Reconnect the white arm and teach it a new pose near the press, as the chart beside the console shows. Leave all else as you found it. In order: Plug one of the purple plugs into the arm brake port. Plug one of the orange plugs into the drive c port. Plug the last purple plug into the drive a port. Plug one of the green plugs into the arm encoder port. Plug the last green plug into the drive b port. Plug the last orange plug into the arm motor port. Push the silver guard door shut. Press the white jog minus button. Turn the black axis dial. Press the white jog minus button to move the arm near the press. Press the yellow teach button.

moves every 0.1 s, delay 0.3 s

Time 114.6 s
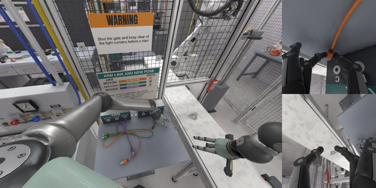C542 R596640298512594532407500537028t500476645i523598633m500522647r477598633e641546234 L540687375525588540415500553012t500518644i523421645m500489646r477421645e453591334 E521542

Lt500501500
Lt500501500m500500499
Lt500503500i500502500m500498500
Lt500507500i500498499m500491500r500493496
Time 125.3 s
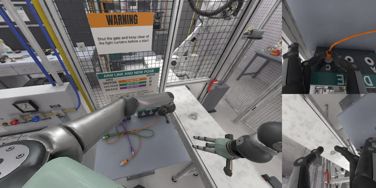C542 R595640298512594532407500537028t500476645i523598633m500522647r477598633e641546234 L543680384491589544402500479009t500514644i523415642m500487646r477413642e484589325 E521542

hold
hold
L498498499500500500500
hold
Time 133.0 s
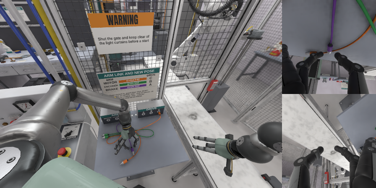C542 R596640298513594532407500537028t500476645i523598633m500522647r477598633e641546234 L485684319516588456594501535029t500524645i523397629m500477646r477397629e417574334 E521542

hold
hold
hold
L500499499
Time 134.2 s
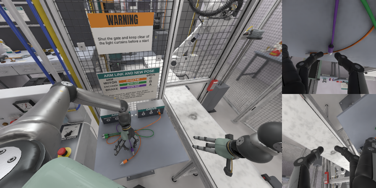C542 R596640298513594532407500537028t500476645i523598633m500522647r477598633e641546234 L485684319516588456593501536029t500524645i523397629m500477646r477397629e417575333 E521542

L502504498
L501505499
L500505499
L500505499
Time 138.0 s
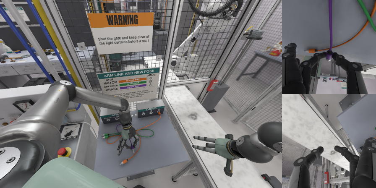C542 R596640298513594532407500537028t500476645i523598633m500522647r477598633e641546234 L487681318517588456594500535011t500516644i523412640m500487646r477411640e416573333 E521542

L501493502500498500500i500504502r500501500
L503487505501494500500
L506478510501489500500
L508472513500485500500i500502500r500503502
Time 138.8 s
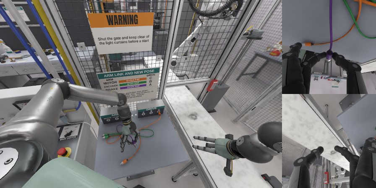C542 R596640298513594532407500537028t500476645i523598633m500522647r477598633e641546234 L490671324524588460586500551011t500516644i523422645m500487646r477415642e412570332 E521542

L504500506500482500500
L504501506501481500500
L504500506501481500500e492501495
L504500506500481500500
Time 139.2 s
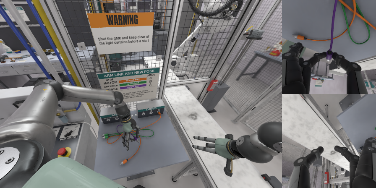C542 R596640298513594532407500537028t500476645i523598633m500522647r477598633e641546234 L493668328533589468568501573011t500516644i523422645m500487646r477421644e406570329 E521542

L505500507500481500500
L505500506501481500500
L504500506501482500500
L504500506500482500500
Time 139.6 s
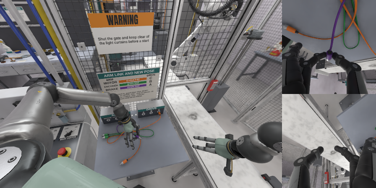C542 R596640298513594532407500537028t500476645i523598633m500522647r477598633e641546234 L495669331541589479545501589011t500516644i523422645m500487646r477422645e402571327 E521542

L504500506500482501500
L505500505501482501500
L505500506501481500500
L505500507500481500500
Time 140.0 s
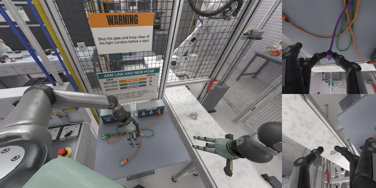C542 R596640298513594532407500537028t500476645i523598633m500522647r477598633e641546234 L497669335545589491518501598011t500516644i523422645m500487646r477422645e399572325 E521542

L505500506500482500500
L505499506501482501500e506502504
L505500506501481501500e508502505
L506500506500481500500t500486494m500521490
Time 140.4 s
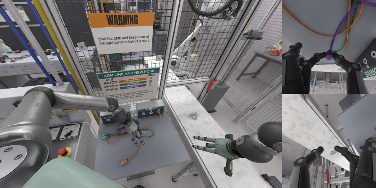C542 R596640298513594532407500537028t500476645i523598633m500522647r477598633e641546234 L499669338545589504490501599011t500516644i523422645m500487646r477422645e399574324 E521542

L505500506500482500500t500487495m500518492
L505500506500482501500
L505499506500481501500
L505499507501482500500
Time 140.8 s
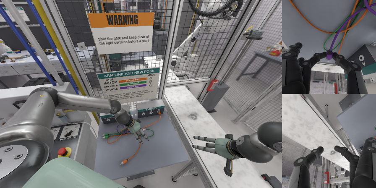C542 R596640298513594532407500537028t500476645i523598633m500522647r477598633e641546234 L502670342541590516463501593011t500516644i523422645m500487646r477422645e401576325 E521542

L506500507501482500500
L505500507500482500500
L505500507500481500500
L506500507500481501500
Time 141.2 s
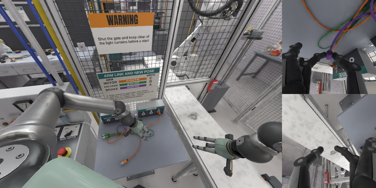C542 R596640298513594532407500537028t500476645i523598633m500522647r477598633e641546234 L504670345535590527438500579011t500516644i523422645m500487646r477422645e406578327 E521542

L506500507500481501500e527504511
L506499507500481500500
L506499507500481500500
L506499507500482500500
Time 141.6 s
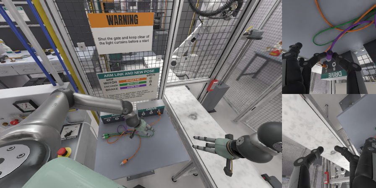C542 R596640298513594532407500537028t500476645i523598633m500522647r477598633e641546234 L506670349526590535419501559011t500516644i523422645m500487646r477422645e414581330 E521542

L505500507500481501500
L505500507500481501500
L505500507500481500500t500486494m500520491e531500506
L506500507500481500500t500487495m500518492e534491508
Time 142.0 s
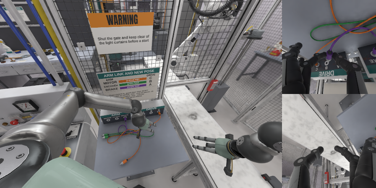C542 R596639298513594532407500537028t500476645i523598633m500522647r477598633e641546234 L509670352515590540406501534011t500516644i523422645m500487646r477422645e425583334 E521542

L506500507500481501500t500486494m500520491e537486509
L505500508500482501500e536483508
L502504514500483500500e529486505
L500509521500485500500t500483493m500524488e522489503
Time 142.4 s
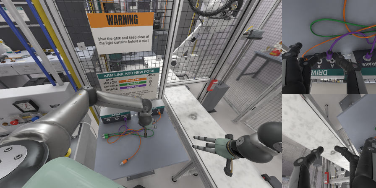C542 R596640298513594532407500537028t500476645i523598633m500522647r477598633e641546234 L511671356503591542400501506011t500516644i523422645m500487646r477422645e438584336 E521542

L497515526500490500500t500487495i500501501m500518492r500501501e515494501
L495516527500496500500t500484493i500500501m500522489e506500500
L494515523t500482492m500526487e501504499
L494511516t500479490m500530484
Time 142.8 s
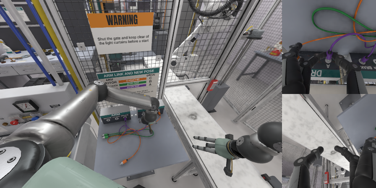C542 R596640298512594532407500537028t500476645i523598633m500522647r477598633e641546234 L512674363493591542402500482011t500516644i523422645m500487646r477422645e450577339 E521542

L496505508t500476488m500533480
Lt500478489m500532482
Lt500484493i500502500m500524488r500502501
Lt500488495m500518492
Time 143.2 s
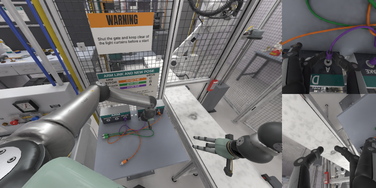C542 R596640298512594532407500537028t500476645i523598633m500522647r477598633e641546233 L510680372492591541402500480011t500516644i523422645m500487646r477423645e452578338 E521542

Lr500501500
L500499502501499500500i500499500
L500499504502497500500
L499499504502497500500
L498499504r500498499
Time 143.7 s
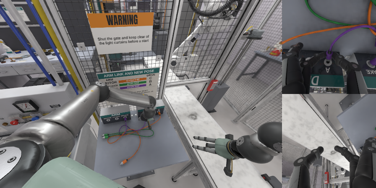C542 R596640298512594532407500537028t500476645i523598633m500522647r477598633e641546234 L510680373492591541402500481011t500516644i523424646m500487646r477424646e451578338 E521542

L498499505501499500500
L498499505
L498499505
L498499504
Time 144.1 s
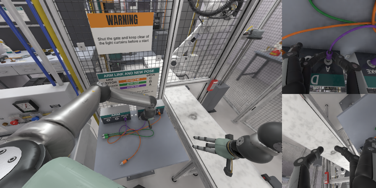C542 R596640298512594532407500537028t500476645i523598633m500522647r477598633e641546234 L510680375490590543403500477011t500516644i523423646m500487646r477424646e453579338 E521542

hold
Lt500485493i500499499m500523489
Lt500482492m500527486
Lt500479490m500530483
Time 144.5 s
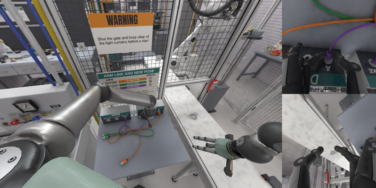C542 R596640298512594532407500537028t500476645i523598633m500522647r477598633e641546234 L510680377490590543403500477011t500516644i523423646m500487646r477423645e453579338 E521542

Lt500477488m500534480
Lt500474486m500537477
Lt500473485m500538475
Lt500474486
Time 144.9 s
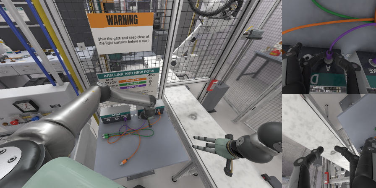C542 R596640298512594532407500537028t500476645i523598633m500522647r477598633e641546234 L510680377490590543403500477011t500516644i523422645m500487646r477423645e453579338 E521542

hold
L498499501
L498499504501501500500
L497499506
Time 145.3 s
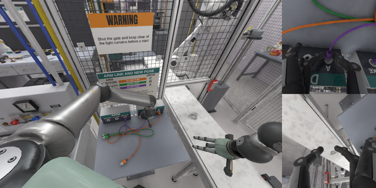C542 R596640298512594532407500537028t500476645i523598633m500522647r477598633e641546234 L510680377490590543403500477010t500515644i523422645m500487646r477423645e453579338 E521542

L497498507500501500500
L497499508500501500500
L497499509501501500500
L496499510
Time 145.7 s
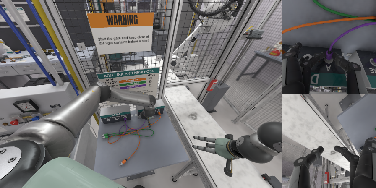C542 R596640298512594532407500537028t500476645i523598633m500522647r477598633e641546234 L509680378490589544402500478010t500515644i523422645m500487646r477423645e452579338 E521542

L496498512501501500500
L495498514
hold
hold
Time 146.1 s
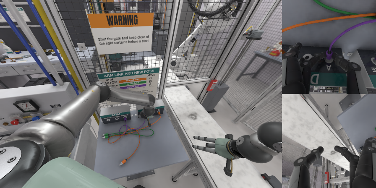C542 R596640299512594532407500537028t500476645i523598633m500522647r477598633e641546235 L509680380491590543402500480010t500515644i523422645m500487646r477422645e452578339 E521542

hold
hold
L498499507
L499499503
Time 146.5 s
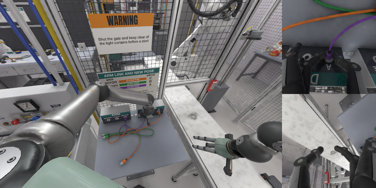C542 R596640299512594532407500537028t500476645i523598633m500522647r477598633e641546235 L509680381492590543401500483010t500515644i523422645m500487646r477422645e451578340 E521542

L500499499
L501499496
L501499495
hold
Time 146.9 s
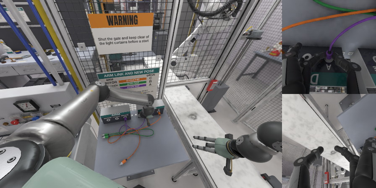C542 R596640299512594532407500537028t500476645i523598633m500522647r477598633e641546235 L509680380492590544402500483010t500515644i523422645m500487646r477422645e451578339 E521542

hold
L499498498500500500500
hold
hold
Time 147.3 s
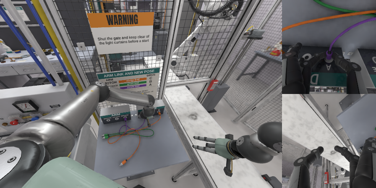C542 R596640298513594532407500537028t500476645i523598633m500522647r477598633e641546233 L509680378492589544402500482010t500515644i523422645m500487646r477422645e451578338 E521542

hold
Lt500476488m500536478
Lt500489495m500518492
Lt500501500m500501500
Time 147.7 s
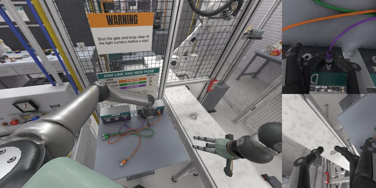C542 R596640298512594532407500537028t500476645i523598633m500522647r477598633e641546233 L509680379492589545402500482010t500515644i523422645m500487646r477422645e451578338 E521542

Lm500499500
hold
Lt500500499m500500499
Lt500501499m500499499
Lt500506500i500495498m500494500r500495498
Lt500508500i500486492m500492500r500487493
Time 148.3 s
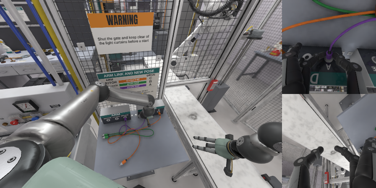C542 R596640298512594532407500537028t500476645i523598633m500522647r477598633e641546234 L509680379492589544402500482015t500518644i523422645m500485646r477422645e451578338 E521542

Lt500507501i500483491m500494501r500486492
Lt500503501i500484490r500487491
L500494498500499500500i500489492r500488492
L500488496r500491493
L501480492i500496496r500493495
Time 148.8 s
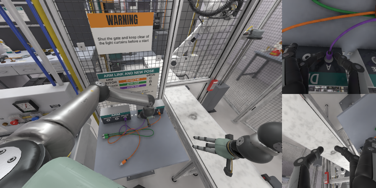C542 R596640298512594532407500537028t500476645i523598633m500522647r477598633e641546234 L509680378492589544402500482028t500524644i523410639m500478646r477412640e451578338 E521542

L502473488
L501467480500502500500r500496496e497482504
L498464472499504500500r500497497e498468506
L487466470498507500500e489458506
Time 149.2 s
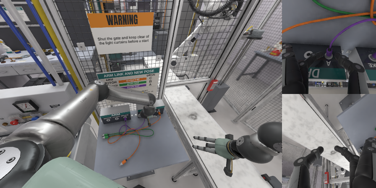C542 R596640298512594532407500537028t500476645i523598633m500522647r477598633e641546234 L510676377491589544402500481030t500525645i523402633m500477647r477401632e451576339 E521542

L475470471497512500500r500498498e474455503
L466474473496515501500i500496497e460466499
L464476475496516501500e452478494
L464476476495517500500e446483490
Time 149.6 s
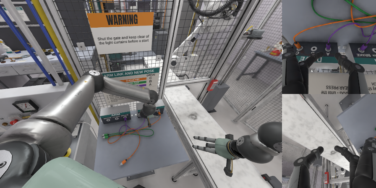C542 R596640298512594532407500537028t500476645i523598633m500522647r477598633e641546234 L508661366495590544401500487029t500525645i523403634m500477647r477400631e447563341 E521542

L465476476495517500500i500496496e445484485
L467476476496516501500
L470479477496515501500i500496497
L477483483497512500500i500498498
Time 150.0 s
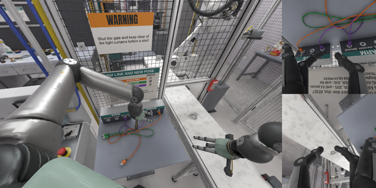C542 R596639298512594532407500537028t500476645i523598633m500522647r477598633e641546234 L495650355504592539401500511029t500525645i523401632m500477647r477401632e427551339 E521542

L484489489498507500500i500496497
L491494494499504500500
Li500499499
hold
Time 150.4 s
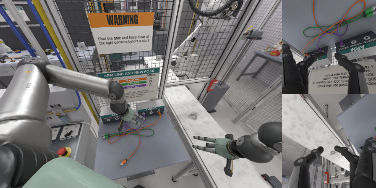C542 R596639298512594532407500537028t500476645i523598633m500522647r477598633e641546234 L482641346512594533406500533029t500525645i523399631m500477647r477401632e406547330 E521542

Li500499499
hold
E489500
E463500
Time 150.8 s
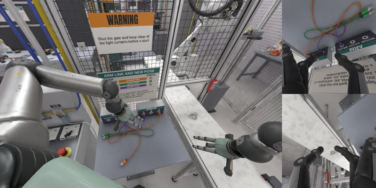C542 R596639298513594532407500537028t500476645i523598633m500522647r477598633e641546234 L480640345513594532407501537029t500525645i523399631m500477647r477401632e402547328 E521542

E429500
E398500
E381500
E381500
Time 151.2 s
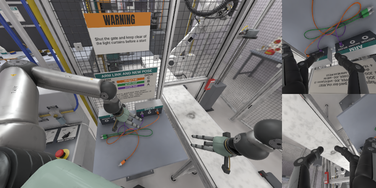C542 R593639303511594533405500532028t500476645i523598633m500522647r477598633e641546240 L475640344512594532405501532029t500525645i523399631m500477647r477401632e398547323 E519542

E398500
E429500
hold
hold
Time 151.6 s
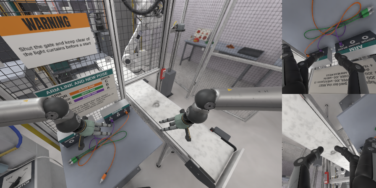C542 R550639336495594534401500486028t500476645i523598633m500522647r477598633e621546302 L426640319496594534401501486029t500525645i523399631m500477647r477401632e366547266 E492542

hold
hold
hold
hold
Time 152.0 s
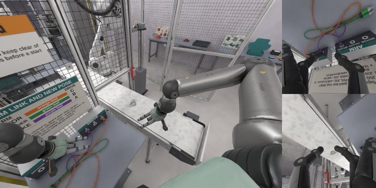C542 R523639344487594532407500463028t500476645i523598633m500522647r477598633e600546328 L406640299488594532407501463029t500525645i523399631m500477647r477401632e361547233 E478542

hold
B500501504
B500504514
B499509527
L498500498500500500500 B498513540
B497516551
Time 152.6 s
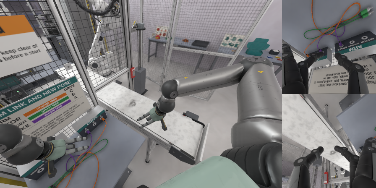C542 R522639344487594532407500462028t500476645i523598633m500522647r477598633e600546328 L406640298487594532407500462029t500525645i523399631m500477647r477401632e361547233 E478542

B496518562
B495520568
B495522572
B495523575
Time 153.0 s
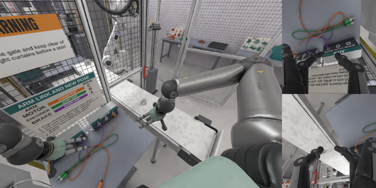C542 R522640344487594532407500462028t500476645i523598633m500522647r477598633e602546327 L406640298487594532407500462029t500525645i523399631m500477647r477401632e362547236 E478542

B495522574
B495520569
B496519563
B496517556
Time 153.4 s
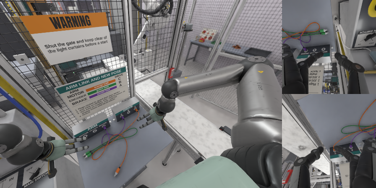C542 R522639344487594532407500462028t500476645i523598633m500522647r477598633e604546327 L406640298487594532407500462029t500525645i523399631m500477647r477401632e363547237 E478542

B497514546
B498510534
B499506520
hold
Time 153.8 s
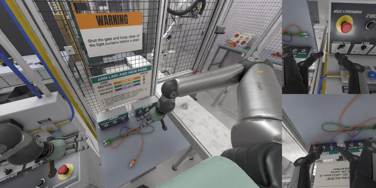C542 R522639344487594532407500463028t500476645i523598633m500522647r477598633e603546328 L406640298488594532407501462029t500525645i523399631m500477647r477401632e363547236 E478542

hold
R499502500500497501500 B500500500
R492504499500494501500
R484507497501489501500
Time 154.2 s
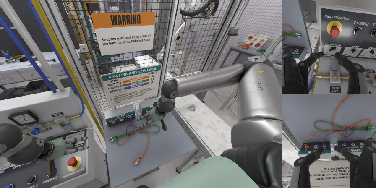C542 R523639345487594532407500462028t500476645i523598633m500522647r477598633e600546329 L407640298488594532407501462029t500525645i523399631m500477647r477401632e362547233 E478542

R478510497501485501500
R475512497501483502500
R475513498501482502500
R475513498501481502500
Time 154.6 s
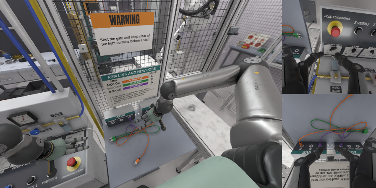C542 R517642344482594530413499451028t500476645i523598633m500522647r477598633e598548330 L406640298487594532407500462029t500525645i523399631m500477647r477401632e361547233 E478542

R475513498501481502500
R475513497501482503500e489507507
R474513497500481503500
R474513498500481502500
